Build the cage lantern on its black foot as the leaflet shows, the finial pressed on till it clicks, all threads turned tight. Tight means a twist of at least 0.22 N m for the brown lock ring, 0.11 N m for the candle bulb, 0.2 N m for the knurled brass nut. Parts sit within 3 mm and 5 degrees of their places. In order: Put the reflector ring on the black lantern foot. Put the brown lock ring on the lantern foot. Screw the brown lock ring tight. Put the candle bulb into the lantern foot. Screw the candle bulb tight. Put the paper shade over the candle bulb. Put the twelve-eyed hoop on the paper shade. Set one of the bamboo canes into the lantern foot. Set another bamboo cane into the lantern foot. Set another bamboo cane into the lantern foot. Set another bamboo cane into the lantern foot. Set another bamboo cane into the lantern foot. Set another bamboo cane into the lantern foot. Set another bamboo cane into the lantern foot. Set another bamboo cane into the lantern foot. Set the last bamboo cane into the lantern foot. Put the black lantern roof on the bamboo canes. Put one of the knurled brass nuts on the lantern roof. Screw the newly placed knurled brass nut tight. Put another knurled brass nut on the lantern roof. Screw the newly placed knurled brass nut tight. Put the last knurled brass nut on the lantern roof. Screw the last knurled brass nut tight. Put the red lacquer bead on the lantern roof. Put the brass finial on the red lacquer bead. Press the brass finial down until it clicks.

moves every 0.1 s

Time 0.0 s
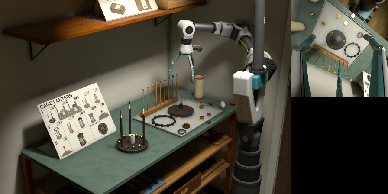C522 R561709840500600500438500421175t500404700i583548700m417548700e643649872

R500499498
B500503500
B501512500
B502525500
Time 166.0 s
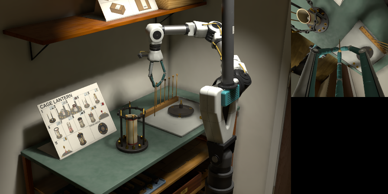C522 R513701782501600501552499586006t500492699i509505699m491505699e595634814

R488458438e472473476
R485453442
R482449446i483491492m517491493
R481446449
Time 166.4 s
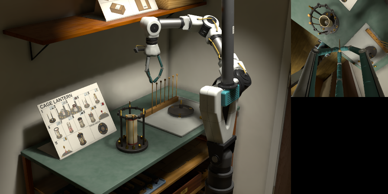C522 R509689765502600501551499586006t500492699i509505699m491505699e585624804

R480444451
R479443452e473473460
R479444452e473473457
R478453450e472477456
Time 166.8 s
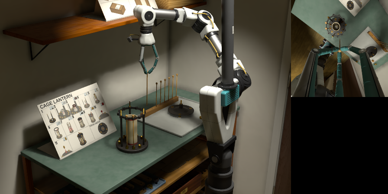C522 R502671749502600500551499586006t500492699i508505699m491505699e575615791

R476468447e468485457
R477492452e471494467
R483519464e477504484
R490534479500500500500e486510499
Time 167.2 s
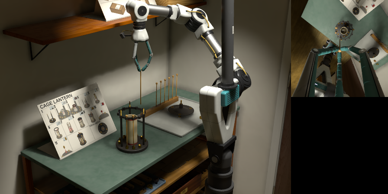C522 R494662734502600500551499586006t500492699i508505699m491505699e565611779

R497537491e492512508
R500527496e496510509
R501514498e499506506
hold
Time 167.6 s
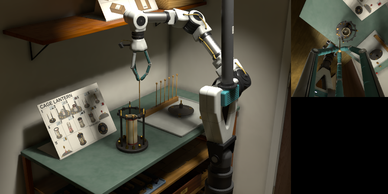C522 R493673730502600500551499586006t500492699i508505699m491505699e563614781

hold
hold
hold
R499500498499500499500
R499500499498500499500
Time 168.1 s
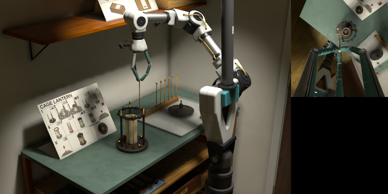C522 R493673730502600500551499586006t500492699i508505699m491505699e563615781

R499503499
R499505499498500500500
R500508498
R500509498
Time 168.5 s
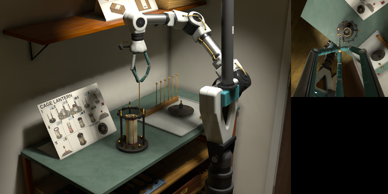C522 R492675730503600498551501586006t500492699i508505699m491505699e563616783

R500509498
R500508498
R500506498
hold
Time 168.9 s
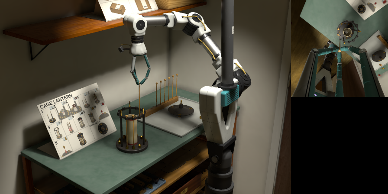C522 R492678730503600497551501586006t500492699i508505699m491505699e562617783

Ri483492493
hold
R501499498
hold
R501504498
R500513498
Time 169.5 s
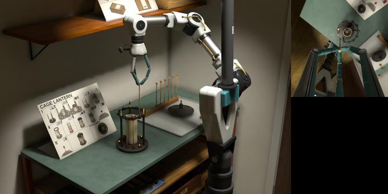C522 R492678730503600497551501586006t500492699i508505699m491505699e562617784

R500526499
R500538499e496513510
R500549499e495516512
R500556498
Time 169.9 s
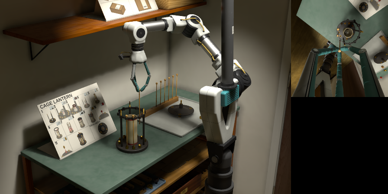C522 R492690730503600498551501586006t500492699i508505699m491505699e561621786

R500558498
R501557498
R501549499
R501540499t500510497m518492493
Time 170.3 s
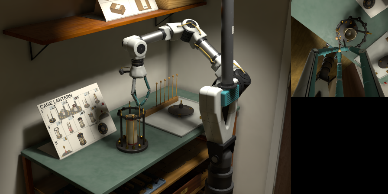C522 R492706730503600498551501586006t500492699i508505699m491505699e558628790

R500530498
R500524498e496509503
R500519498
R500517498
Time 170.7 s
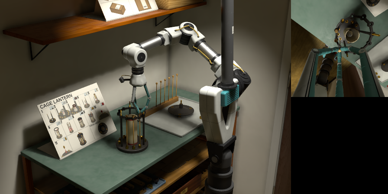C522 R492718730503600497551501586006t500492699i508505699m491505699e556632791

R501513498
hold
hold
R500500499
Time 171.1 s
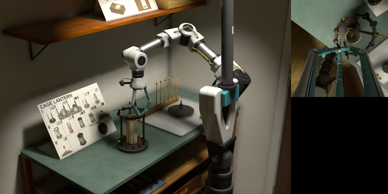C522 R492721730503600498551501586006t500492699i508505699m491505699e555633791

hold
hold
hold
Rt500508497i487494494m514494494
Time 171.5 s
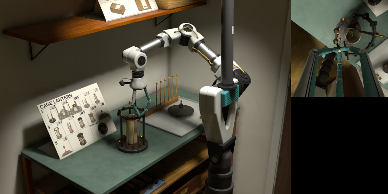C522 R492721730503600497551501586006t500492699i508505699m491505699e555633791

R500498498t500503499i496498498m505498498
Rt500499500i501500500m499500500
Rt500498500i501500500m499500500
Rt500498500i501501500m499501500
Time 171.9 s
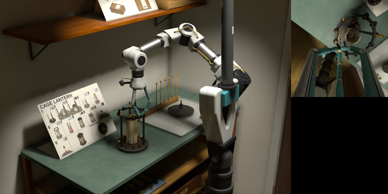C522 R492721730503600497551501586010t500489699i510506699m489506699e555633791

R501497499t500498500i501501500m498501500
R501489499t500494500i504503500m495503500
R501479500t500494500i504502500
R502469508500505500500t500495500i504502500m498501500
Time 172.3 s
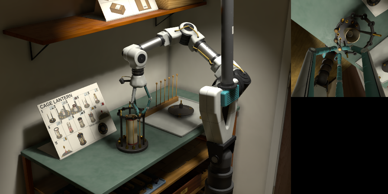C522 R492718730503600497551501586020t500484699i514508699m485509699e556632791

R504465519500511500500
R508472539501522500500e531488518
R512484556501531500500e539491525
R514494570501538500500m499500500e545496530
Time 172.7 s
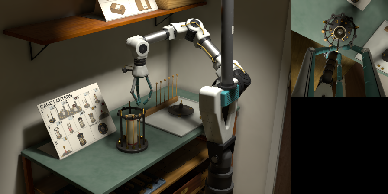C522 R494709741502600497567501574023t500482699i516509699m485509699e565628796

R516499576501541499500e546500530
R516501578501542499500e545503528
R516501578502542499500e543504525
R516502578502543499500e541505522
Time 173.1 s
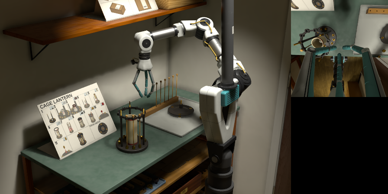C522 R500710766501600497593500536024t500482699i516509699m484509699e580628805

R516502578502543499500e538506519
R516503578502543499500e535509518
R515503578502542500500
R516503578502542500500e529519519
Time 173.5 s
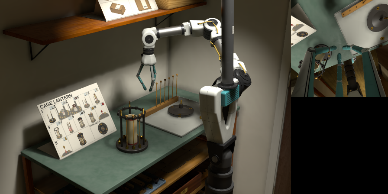C522 R506711796501600498598499481024t500482699i516509699m484509699e592630811

R516504578502543500500
R516505578501543500500e521526518
R516506578501543499500e517524515
R516507578501543500500
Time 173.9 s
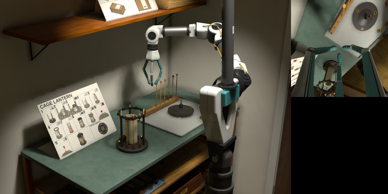C522 R511713819500600498581499442024t500482699i516509699m484509699e600638816

R515506577502542500500e509523511
R515507574502541500500e503523510
R514509568502537500500e498520508
R511515552501529500500e496516506
